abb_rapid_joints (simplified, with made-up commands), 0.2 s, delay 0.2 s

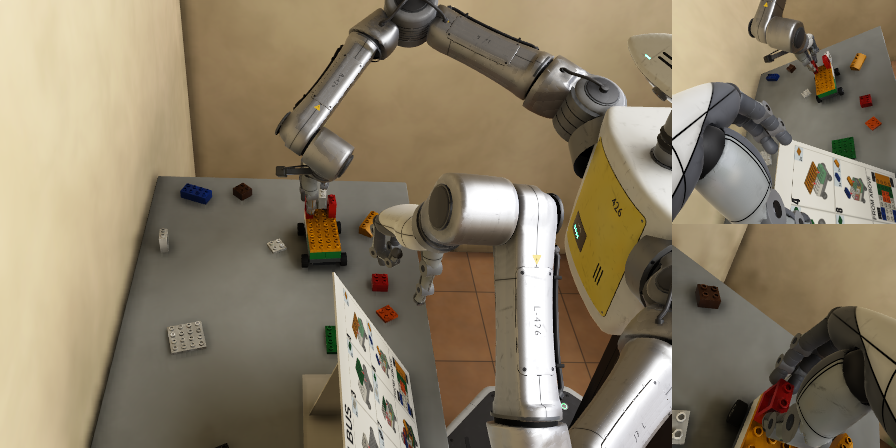R joints 95 57 -105 95 -102 93 -35, 595 -302 92, 3 -1 -100, 5 -100 2, 26, tips 15 29 134, 26 71 135, 6 71 135, -11 46 60. L joints 61 60 -8 132 105 -97 20, 479 182 370, 0 0 -100, -45 89 0, 67, tips 12 -9 134, 25 -92 136, 7 -92 135, -11 -43 71. Torso joints 615. Base. Camera 641 878 1076, -7 -75 -66, -100 4 6
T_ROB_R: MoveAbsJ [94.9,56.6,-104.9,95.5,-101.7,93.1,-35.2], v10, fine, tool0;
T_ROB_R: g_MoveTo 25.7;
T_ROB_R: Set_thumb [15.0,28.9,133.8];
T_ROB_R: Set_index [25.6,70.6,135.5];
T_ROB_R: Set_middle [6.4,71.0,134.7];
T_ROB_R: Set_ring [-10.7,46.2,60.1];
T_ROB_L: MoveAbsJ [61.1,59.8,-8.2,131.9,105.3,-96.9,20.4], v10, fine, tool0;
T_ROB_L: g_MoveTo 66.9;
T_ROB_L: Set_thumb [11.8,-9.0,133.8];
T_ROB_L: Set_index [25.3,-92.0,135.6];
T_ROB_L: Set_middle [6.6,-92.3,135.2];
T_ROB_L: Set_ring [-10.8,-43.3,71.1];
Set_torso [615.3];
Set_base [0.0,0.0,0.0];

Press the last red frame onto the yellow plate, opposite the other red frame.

T_ROB_R: MoveAbsJ [94.9,56.5,-104.9,95.4,-101.7,93.1,-35.2], v10, fine, tool0;
T_ROB_R: g_MoveTo 13.2;
T_ROB_R: Set_thumb [15.0,28.2,133.3];
T_ROB_R: Set_ring [-10.7,45.9,60.2];
T_ROB_L: g_MoveTo 66.8;
T_ROB_L: Set_thumb [11.5,-8.7,133.8];
T_ROB_L: Set_index [25.2,-91.8,135.6];
T_ROB_L: Set_middle [6.6,-92.3,135.1];
T_ROB_L: Set_ring [-10.8,-43.2,71.1];
Set_base [-0.1,0.0,0.0];
